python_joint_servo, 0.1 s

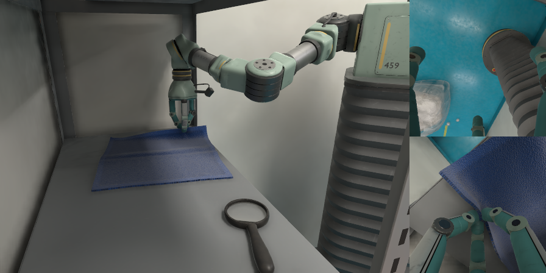R joints 71 16 81 95 58 138 45, 331 -606 989, 4 3 -100, 92 -39 2, 1, tips 0 -6 148, 11 7 148, -6 3 149. L joints 112 36 -96 116 -106 108 -45, 418 140 1152, 0 0 -100, 0 -100 0, 142, tips 0 82 147, 71 -41 147, -71 -41 147. Torso joints 449. Camera 1093 -154 1275, -84 -42 -34, -44 90 0
right.servo_j([1.231, 0.275, 1.413, 1.651, 1.013, 2.401, 0.788])
right.gripper.move(0.001)
right.move_thumb(0.000, -0.006, 0.148)
right.move_index(0.011, 0.007, 0.148)
right.move_middle(-0.006, 0.003, 0.149)
left.servo_j([1.946, 0.636, -1.670, 2.030, -1.848, 1.883, -0.793])
left.gripper.move(0.142)
left.move_thumb(0.000, 0.082, 0.147)
left.move_index(0.071, -0.041, 0.147)
left.move_middle(-0.071, -0.041, 0.147)
torso.move(0.449)

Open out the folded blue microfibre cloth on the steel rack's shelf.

right.servo_j([1.261, 0.153, 1.323, 1.741, 1.015, 2.419, 0.842])
right.gripper.move(0.000)
right.move_thumb(0.000, 0.007, 0.141)
right.move_index(-0.005, -0.003, 0.139)
right.move_middle(0.010, -0.006, 0.139)
left.servo_j([1.946, 0.637, -1.670, 2.030, -1.849, 1.882, -0.795])
